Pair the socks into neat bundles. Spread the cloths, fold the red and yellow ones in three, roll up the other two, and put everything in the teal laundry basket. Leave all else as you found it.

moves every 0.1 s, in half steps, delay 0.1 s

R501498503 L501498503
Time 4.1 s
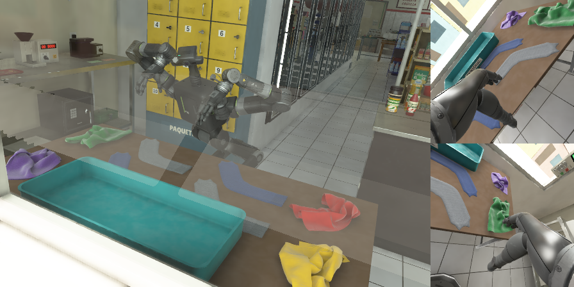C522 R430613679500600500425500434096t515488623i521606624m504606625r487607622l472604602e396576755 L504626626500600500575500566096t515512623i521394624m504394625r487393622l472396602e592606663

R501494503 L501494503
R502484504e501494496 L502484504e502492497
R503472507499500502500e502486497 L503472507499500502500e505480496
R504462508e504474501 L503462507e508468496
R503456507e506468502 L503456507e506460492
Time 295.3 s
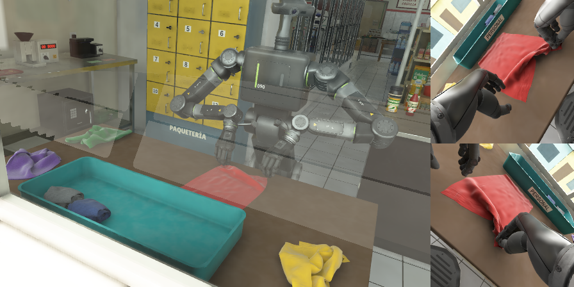C522 R528662589499600498475498403000t513544623i521545624m501550625r488547622l472549609e472624662 L570654561498600499581502559039t515480624i521427626m504426625r488426622l472424609e668602556

L483510510t500498500i500501500
L481512511500502500500t500502500i500499500m500502500
L481512511t500501500
L483512510
L486510510e483510496
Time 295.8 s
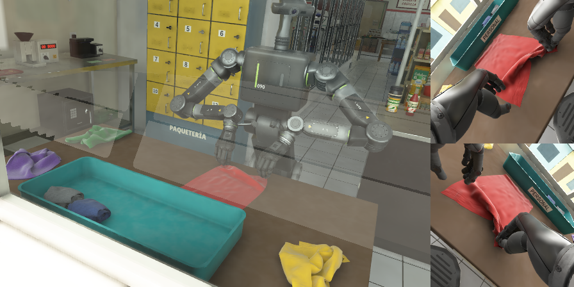C522 R528662589500600498475498403000t513544623i521545624m501550625r488547622l472549609e472624662 L566657563498600499581502558035t515478624i521429625m504428625r488427622l472426609e664606556

L488508507
L492504504
R498498499 L496502502
hold
hold
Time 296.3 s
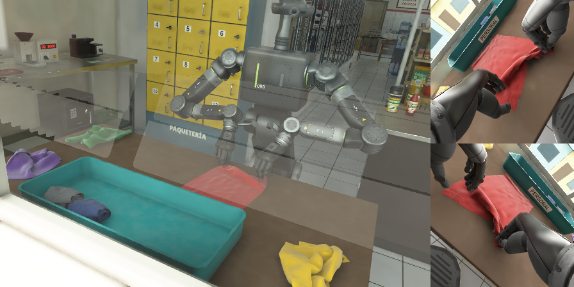C522 R528662589500600498475498403000t513544623i521545624m501550625r488547622l472549609e472625662 L564659565498600499581502558035t515478624i521428625m504428625r488427622l472426609e660608556

hold
L500500500
L500506500
L500510500
L500510500
L498510499
L498510499
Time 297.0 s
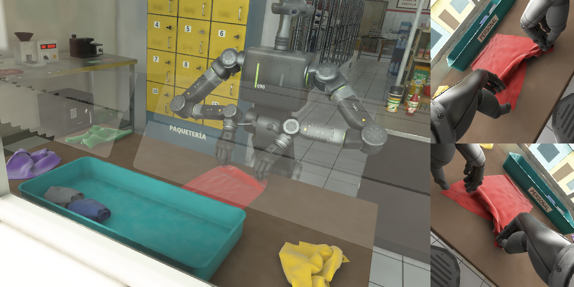C522 R528662589500600498475498403000t513544623i521545624m501550625r488547622l472549609e472624662 L564661565498600499581502558035t515478624i521428625m504428625r488427622l472426609e661609556

L500510500
L500510500
L500510500
L499510502
L500498500
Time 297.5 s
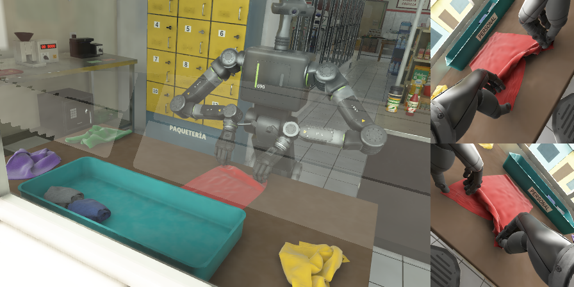C522 R528662589500600498475498403000t513544623i521545624m501550625r488547622l472549609e472624662 L564663565498600499581503558035t515478624i521428625m504428625r488427622l472426609e661610557

hold
hold
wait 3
L500500500
L500504500
L500506500
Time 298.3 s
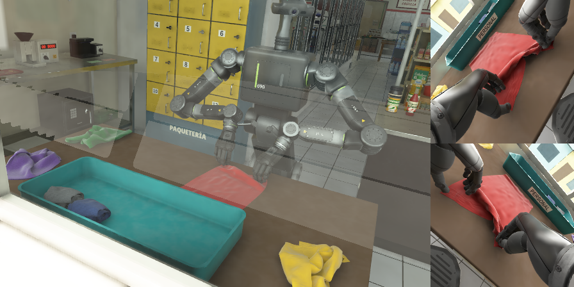C522 R528662589500600498475498403000t513544623i521545624m501550625r488547622l472549609e472624662 L564663565498600499581502558035t515478624i521428625m504428625r488427622l472426609e661610557

L500508500
L498506499t500501501
hold
hold
hold
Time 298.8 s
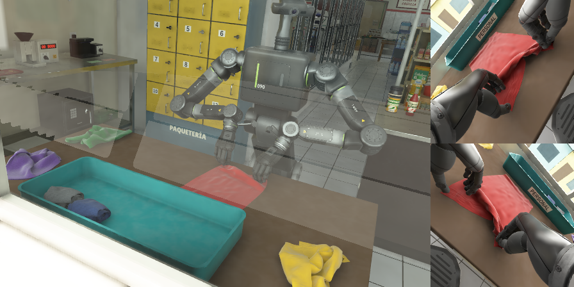C522 R528662589500600498475498403000t513544623i521545624m501550625r488547622l472549609e472624662 L563663565498600499581502558035t514479625i521428625m504428625r488427622l472426609e661610557

Lt501496500i500503500m500502500r500503500l500504500
Lt501494500i500504500m500504500r500505500l500506500
L498506499i500504500
L495506497t501494499i500504500m500504500r500505500l501505500
L494504494t501494499i500504500m500504500r500505500l501505500
L496504495t501494500i500504500m500504500r500505500l500505500
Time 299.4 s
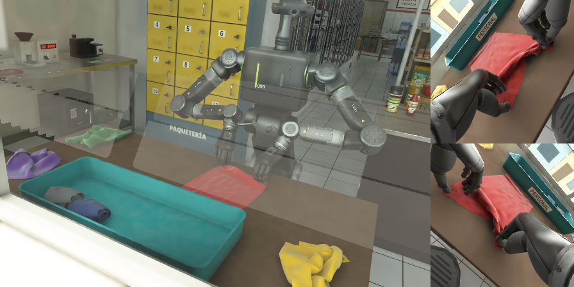C522 R528662590499600498475498403000t513544623i521545624m501550625r488547622l472549609e472624662 L563663565498600499582502558028t514475625i521433625m504432625r488433622l472432609e660610557

L496504495i500505500m500504500r500505500l500504500
L496504495t500496500i500505500m500504500r500505500l500505500
L496506495t500495500i500505500m499504500r500505500l500505500
L496506495t500494500i500505500m499504500r500505500l500505500
L496506495i500505500m500504500r500505500l500505500
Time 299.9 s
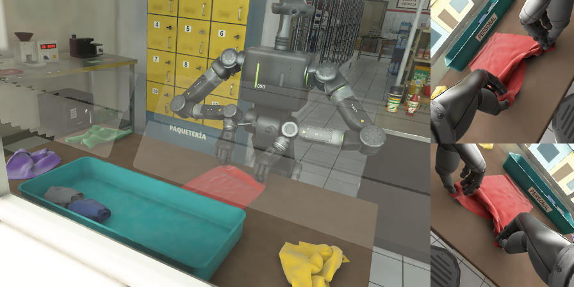C522 R528662590500600498475498403000t513544623i521545624m501550625r488547622l472549609e472624662 L562663564498600499582502558015t515470625i521440625m504439625r488441622l472440609e660610557

L496506495t501494500i500505500m500504501r500505500l500505500
L496506495t501493499i500505500m500504500r500505500l500505500
L496506495t501493500i500506500m500505500r500505500l500505500
L496504495t500493499i500506499m500506499r500505500l500505500
Lt500494500i500506499m500505500r500504500
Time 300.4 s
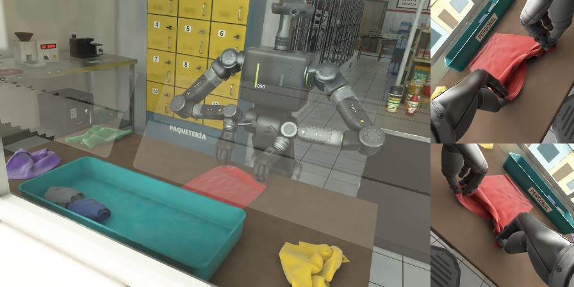C522 R528662589500600498475498403000t513544623i521545624m501550625r488547622l472549609e472624662 L561663564498600499581502558002t515463625i521447626m504445625r488449622l472448609e659611556

L498506496t500492499m500505500
Lt500497499m500505500
Lt502481493i499510496m501503498
Lt504467486i498516493m501506496
Lt506459479i498521490m501507495
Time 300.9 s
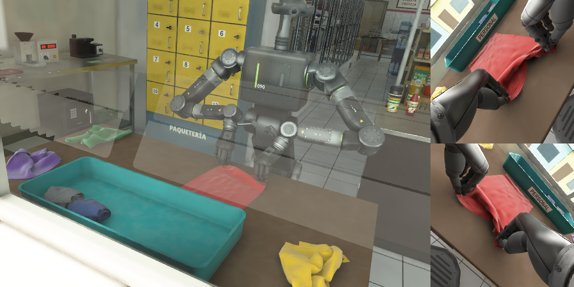C522 R528662590500600498475498403000t513544623i521545624m501550625r488547622l472549609e472624662 L561663564498600499581502558000t514462625i521451625m504453625r488453622l472451609e658611556

hold
hold
Lt507467481
L501502498500502500500
R498496499 L504498498500506500500
R498494499 L508496496498510499500
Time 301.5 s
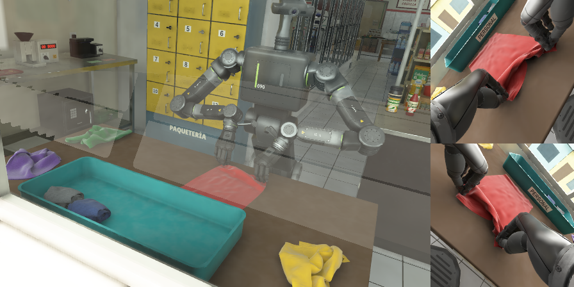C522 R528662589500600498475498403000t513544623i521545624m501550625r488547622l472549609e472624662 L561663564498600499582502557000t512454623i521454624m504451625r488453622l472451609e659611556

R499490497 L512490493498514499500
R499488497503500499500 L516484494501518498500
R499488497 L516482494501520498500
R499488497 L516484494501520498500
R499488497503502499500 L515486496501518498500
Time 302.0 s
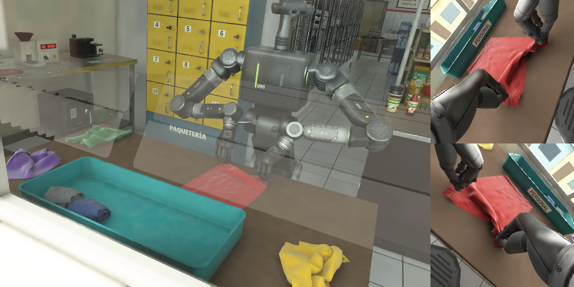C522 R528660589500600499475499403000t513544623i521545624m502550625r488547622l472549609e471624661 L565660562499600499589502545000t512454623i521454624m504450625r488453622l472451609e663605555

R498490499 L512486496500516500500
R498492499 L508490498500512500500t503499500i500498500m500501499r500497500l500497500
R498494499 L506492499500508500500l501496500
L503496499t504487495i499507497m500504498r500497500
Lt505473487i498515493m500508496l500498500
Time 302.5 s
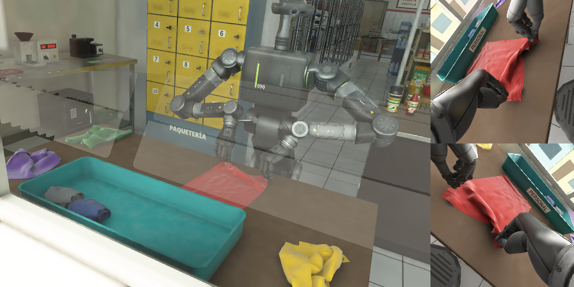C522 R528658589500600500474500403000t513544623i521545624m502550625r488547622l472549609e472624659 L568658561499600499594501534000t513455624i521449625m504449625r488450622l473448609e667599554

Lt504479490i499512495m500506497
Lt503491496i499506498m500503499
Lt502499499i499502500m501501500
Lt501503500i499500500m501500500
Lt501502500i499500500m500501500
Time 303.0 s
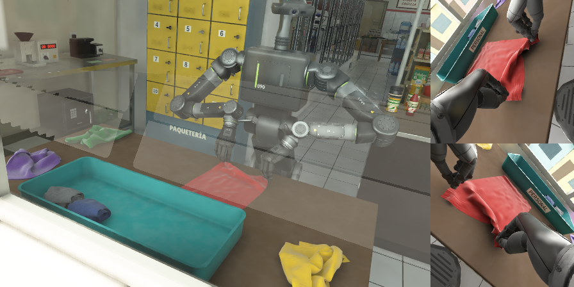C522 R528658588500600500474500403000t513544623i521545624m502550625r488547622l472549609e472624659 L568658561499600499594501534000t513454623i522450626m503449626r488449622l472447609e668598554

Lt501501500i500499500m499500500
Lt501499499
Lt501499499
hold
Lt501497499m501501499
Li501497501
L496494502500504500500t501501500i502493502m500498500r499497500l499497501
L495488504500512500500t501514501i503484503m500490501r499488501l497487502
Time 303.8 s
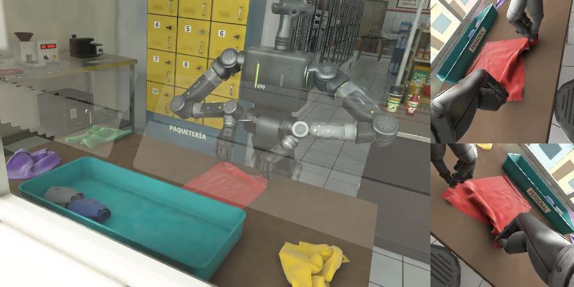C522 R528658589500600500474500403000t513544623i521545624m502550625r488547622l472549609e472624659 L568658561499600499594501534000t512457623i522451625m503449625r488449622l472447609e668598554

L492484509500520500500t501526501i502474502m499479502r500478501l500478501
L489482512500528500500t501526500i501474500m501479500r500477500l501481500
L485484514502532501500t501516500i499483499m501487499r501485499
L487488513501534503500i498492498m501492499l501493498
L485496514501534503500i498498499l501495499
